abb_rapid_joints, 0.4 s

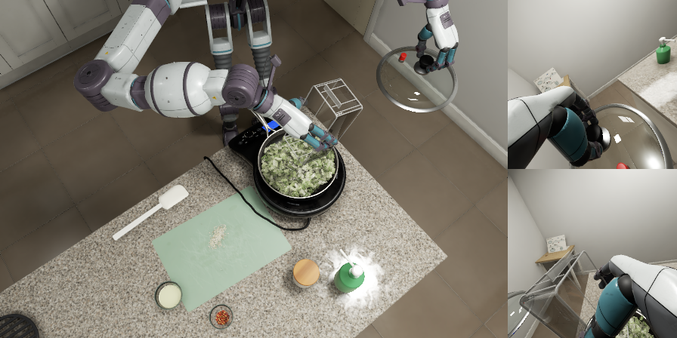R joints 106 40 -68 110 82 -54 71, 694 79 1250, -20 68 -70, 96 28 -1, 119, tips 21 -16 151, 28 132 153, 5 119 156. L joints 150 92 -102 129 73 -90 56, 536 478 1224, 1 0 -100, -93 -38 -1, 32, tips 21 -29 153, 34 -82 154, 8 -81 154. Torso joints 479. Base. Camera 1247 -213 2250, -41 8 -91, 21 98 0
T_ROB_R: MoveAbsJ [106.4,40.3,-68.0,109.8,82.0,-53.6,70.5], vmax, fine, tool0;
T_ROB_R: g_MoveTo 119.0;
T_ROB_R: Set_thumb [21.1,-15.9,150.6];
T_ROB_R: Set_index [28.3,131.6,152.6];
T_ROB_R: Set_middle [5.1,118.5,156.2];
T_ROB_L: MoveAbsJ [149.7,92.0,-102.3,129.1,72.5,-89.9,56.3], vmax, fine, tool0;
T_ROB_L: g_MoveTo 31.9;
T_ROB_L: Set_thumb [21.0,-29.3,153.0];
T_ROB_L: Set_index [33.6,-82.3,154.3];
T_ROB_L: Set_middle [8.2,-80.9,154.4];
Set_torso [479.4];
Set_base [0.0,0.0,0.0];

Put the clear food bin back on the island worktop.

T_ROB_R: MoveAbsJ [112.6,37.7,-72.6,109.6,77.0,-64.6,68.5], vmax, fine, tool0;
T_ROB_R: g_MoveTo 105.5;
T_ROB_R: Set_thumb [22.1,12.1,155.6];
T_ROB_R: Set_index [28.2,103.8,158.9];
T_ROB_R: Set_middle [6.0,102.8,155.1];
T_ROB_L: MoveAbsJ [149.8,91.9,-102.1,129.1,72.7,-90.1,56.3], vmax, fine, tool0;
T_ROB_L: g_MoveTo 17.1;
T_ROB_L: Set_thumb [23.0,-59.4,143.9];
T_ROB_L: Set_index [30.9,-64.3,148.6];
T_ROB_L: Set_middle [8.0,-67.4,148.7];
